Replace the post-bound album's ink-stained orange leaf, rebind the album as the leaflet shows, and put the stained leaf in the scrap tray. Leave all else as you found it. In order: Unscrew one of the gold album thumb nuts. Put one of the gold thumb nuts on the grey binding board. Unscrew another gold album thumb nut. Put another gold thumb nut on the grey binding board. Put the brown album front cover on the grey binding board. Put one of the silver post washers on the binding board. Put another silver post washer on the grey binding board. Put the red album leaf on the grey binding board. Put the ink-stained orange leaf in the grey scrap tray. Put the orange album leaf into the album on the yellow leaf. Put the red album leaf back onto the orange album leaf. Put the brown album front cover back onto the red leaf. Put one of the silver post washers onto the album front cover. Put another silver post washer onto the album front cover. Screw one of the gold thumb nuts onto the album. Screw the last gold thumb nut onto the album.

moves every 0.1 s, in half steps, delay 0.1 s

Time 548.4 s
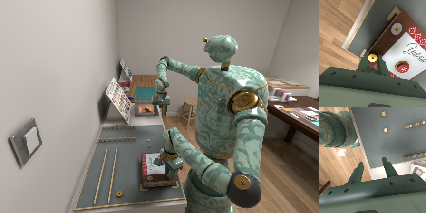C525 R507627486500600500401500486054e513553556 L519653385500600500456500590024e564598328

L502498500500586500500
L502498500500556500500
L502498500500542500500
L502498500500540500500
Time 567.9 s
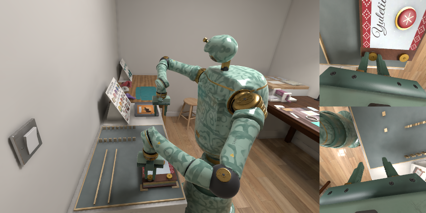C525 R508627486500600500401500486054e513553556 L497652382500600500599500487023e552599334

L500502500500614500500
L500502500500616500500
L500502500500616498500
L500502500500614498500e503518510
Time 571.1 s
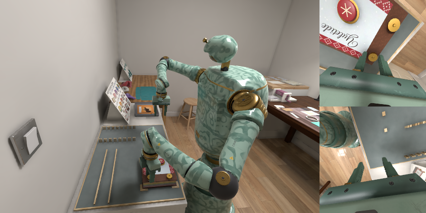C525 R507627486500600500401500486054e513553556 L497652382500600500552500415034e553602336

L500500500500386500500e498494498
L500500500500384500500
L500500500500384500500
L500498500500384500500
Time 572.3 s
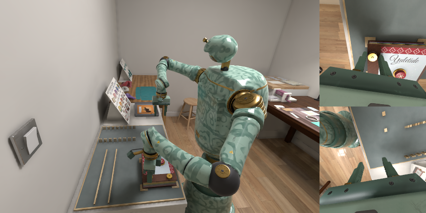C525 R507627486500600500401500486054e513553555 L497653382500600500494500600034e551595333

L500498500500384502500
L500498502500400500466
L502500502500484500500
L502500500502572500500e506514501
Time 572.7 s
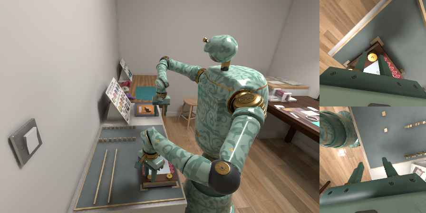C525 R508627486500600500401500486054e513553555 L497652382500600500422500563026e550592332

L500500500502610500500
L500500500500618500500
L500500500500618500500
L500500500500618500500
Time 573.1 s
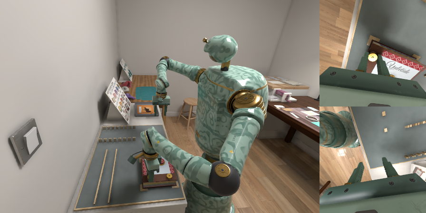C525 R508627486500600500401500486054e513553556 L497652382500600500480500598025e551594333

L502500500500618500500
L502500500500618500500
L502500500500618500500
L500500500500616500500e505516505
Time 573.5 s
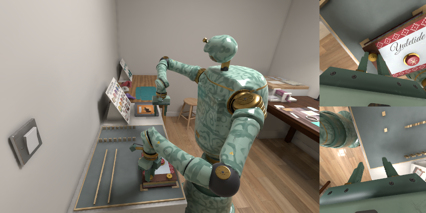C525 R507627486500600500401500486054e513553556 L497652382500600500565500576025e552596333

L500500500500616498500
L500500500500618498500
L500500500500618500500
L500500500500618500500
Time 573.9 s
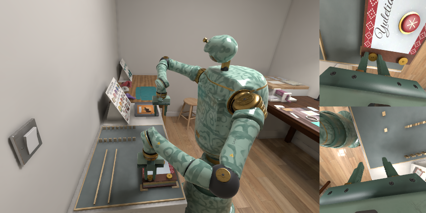C525 R508627486500600500401500486054e513553556 L497652382500600500600500497025e552599334

L500500500500618500500e505516507
L500500500500616500500
L500500500500616500500
L500500500500618500500
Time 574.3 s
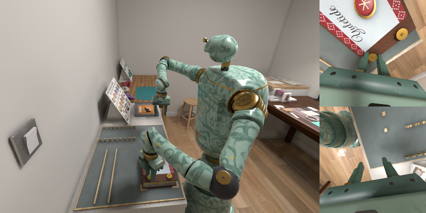C525 R508627486500600500401500486054e513553555 L497652382500600500560501420025e553602336

L500500500500618500500
L500500500500618500500e503516510
L500500500498618498500
L500500500498618500500
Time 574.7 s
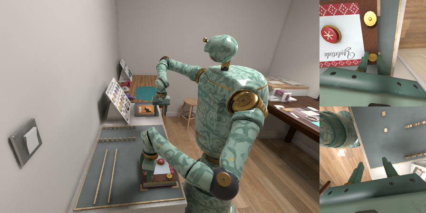C525 R508627486500600500401500486054e513553555 L497652382500600501475500403025e554604337

L500500500500616500500
L500500500500608500500e503518510
L500500500500568500500
L500500500500524500500
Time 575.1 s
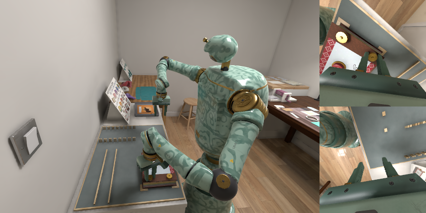C525 R508627486500600500401500486054e513553555 L497653382500600500410500457025e555607338

hold
hold
L500500500500450500514
L500500500500400500509
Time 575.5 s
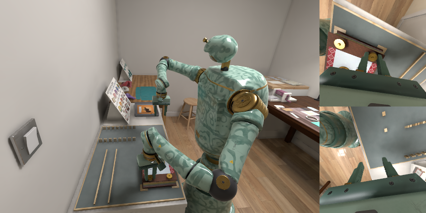C525 R508627486500600500401500486054e513553556 L497653382500600500406500467025e555608339

L500500500500384500500
L502500502500382500500
L502498502500382502500e497490494
L500498500500382502500
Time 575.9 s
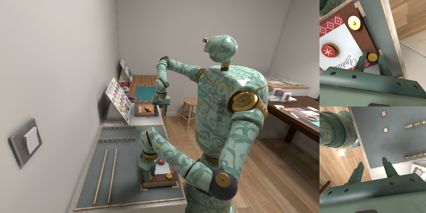C525 R507627486500600500401500486054e513553556 L497653382500600500460500408034e554605337

L500498500500382500500
L500498500500382500500
L502498500500384500500
L502498500500382500500e500492496
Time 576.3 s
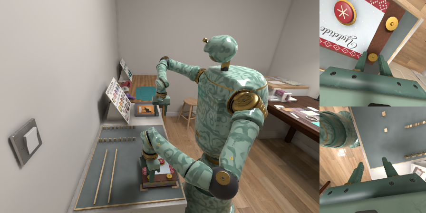C525 R507627486500600500401500486054e513553556 L497653382500600500547500412034e553602336

L500498500500382500500
L500500500500384500500
L500500500500384500500
L502498500500382500500
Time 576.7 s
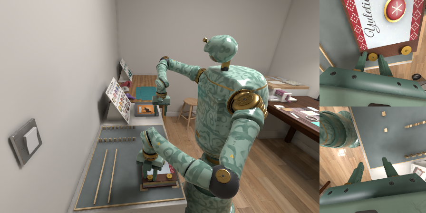C525 R507627486500600500401500486054e513553556 L497653382500600500598500481034e552599335

L502498500500382500500
L502500502500382500500e498494498
L500498500500384500500
L500498500500384500500
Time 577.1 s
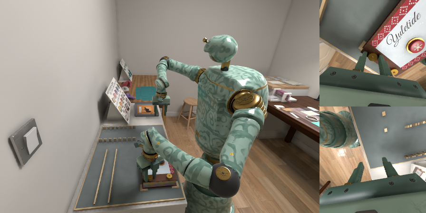C525 R507627486500600500401500486054e513553556 L497653382500600500575500566034e552597334

L500498500500382500500
L502500500500382500500
L502500500500384500500
L500498502500384502500
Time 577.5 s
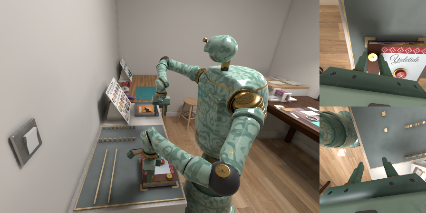C525 R507627486500600500401500486054e513553556 L497653382500600500496500600034e551594333

L500498502500382502500e500496498
L500498500500398500466
L502500500500482500500
L500498500500572500500
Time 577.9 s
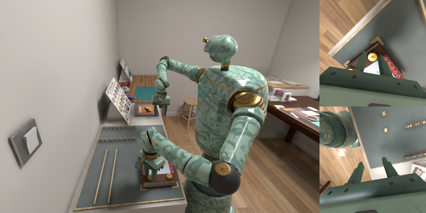C525 R508627486500600500401500486054e513553556 L497652382500600500422500563034e550593332

L502498500500610500500
L500500500500616500500
L500500500500618498500
L502500500500618498500
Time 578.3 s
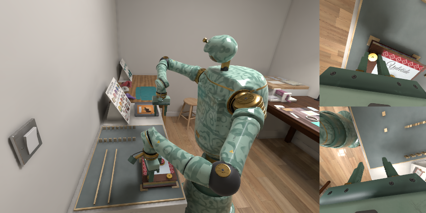C525 R507627486500600500401500486054e513553556 L497652382499600500480500598025e551594333

L502500500500616500500
L502500500500616500500e505516505
L500500500500618500500
L500500500500618500500
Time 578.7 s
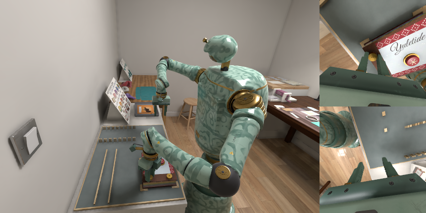C525 R507627486500600500401500486054e513553556 L497652382500600500564500577025e552597334

L500500500500616500500
L500500500500616500500
L500500500500618500500
L500500500500618498500e503516508
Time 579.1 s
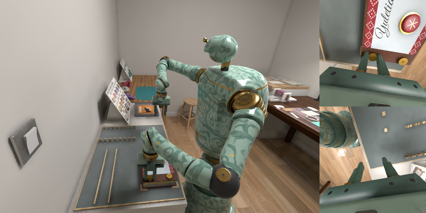C525 R508627486500600500401500486054e513553556 L497653382499600500600501498025e552599334

L500500500500616498500
L500500500500616500500
L500500500500618500500
L500500500500618500500
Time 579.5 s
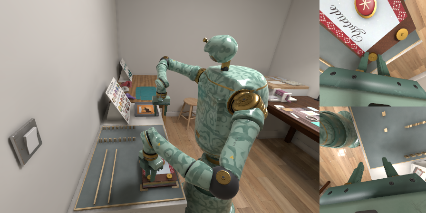C525 R508627486500600500401500486054e513553555 L497653382500600501561500421025e553602335

L500500500500618500500e505516507
L500500500500618500500
L500500500500616500500
L500500500500616500500
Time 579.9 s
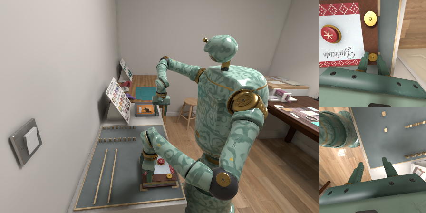C525 R508627486500600500401500486054e513553555 L497653382500600500475500403025e554604337

L500500500500616500500e505518509
L500500500500610500500
L500500500500568500500
L500500500500524500500
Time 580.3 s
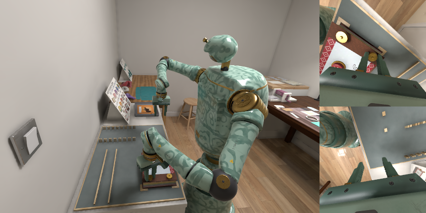C525 R508627486500600500401500486054e513553556 L497653382500600500410500456025e555608338

hold
hold
L500500500500450500515
L500500500500400500509
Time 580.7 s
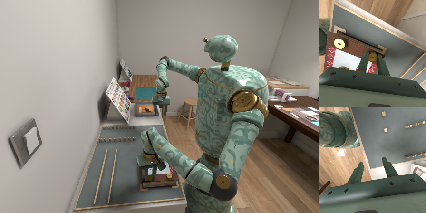C525 R508627486500600500401500486054e513553555 L497653382500600500406500466025e555608339

L500500500500382500500
L502500502500382500500e497490494
L502498500500382502500
L502498500500382502500
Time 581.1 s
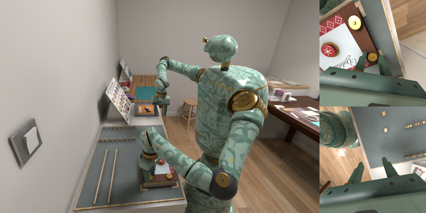C525 R507627486500600500401500486054e513553556 L497653382500600500461500408034e554605337

L500498500500382500500
L500498502500384500500
L500500500500384500500e498492496
L500500500500382500500
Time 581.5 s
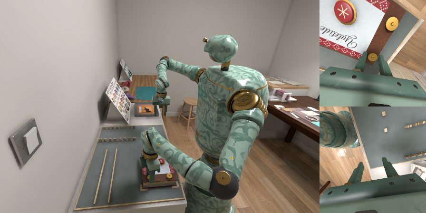C525 R507627486500600500401500486054e513553556 L497653382500600500548500412034e553602335

L502498500500382500500
L502498500500382500500
L502498500500382500500
L500498500500384500500e498494498
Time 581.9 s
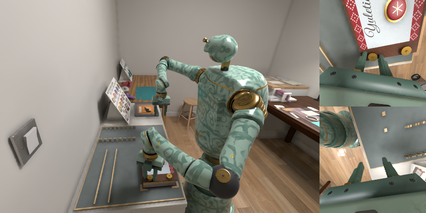C525 R507627486500600500401500486054e513553556 L497653382500600500599500483034e552599334

L500500500500384500500
L502500502500382500500
L500498502500382500500
L500498500500382500500
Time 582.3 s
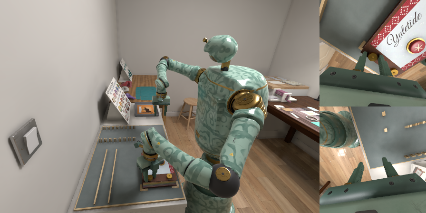C525 R507627486500600500401500486054e513553556 L497653382500600500575500566034e552597334

L500500500500384500500
L502500500500384502500
L502498500500382502500
L500498500500382500500e498496498
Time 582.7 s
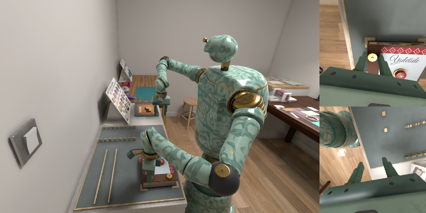C525 R507627486500600500401500486054e513553556 L497653382500600500495500600034e551594333

L500500500500384500500
L500500502500400500466
L500498500500482500500
L502498500502570500500
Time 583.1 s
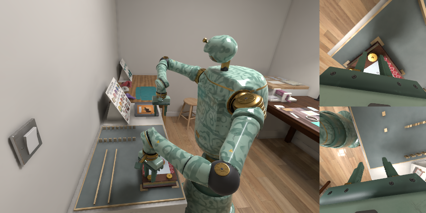C525 R507627486500600500401500486054e513553556 L497653382500600500422500562029e550593333

L502498500500610500500
L502498500500618500500
L502498500500618500500
L502498500500618500500
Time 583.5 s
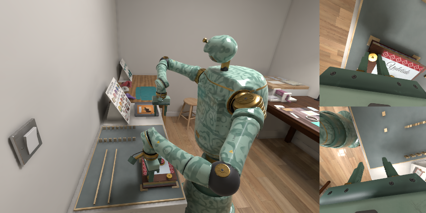C525 R507627486500600500401500486054e513553556 L497653382500600500479500598023e551594333

L500498500500618500500e505516505
L500498500500618500500
L500498500500618500500
L500498500500616498500
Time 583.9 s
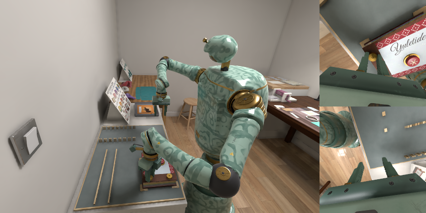C525 R507627486500600500401500486054e513553556 L497653382499600500564500577023e552597334

L500498500500616498500
L500498500500618500500
L502500500500618500500
L502500500500616500500
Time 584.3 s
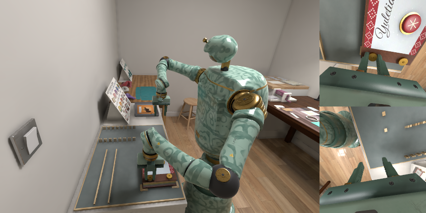C525 R507627486500600500401500486054e513553556 L497653382500600500600500498023e552599334

L500500500500616500500e505516507
L500500500500618500500
L500500500500618500500
L500500500500616500500
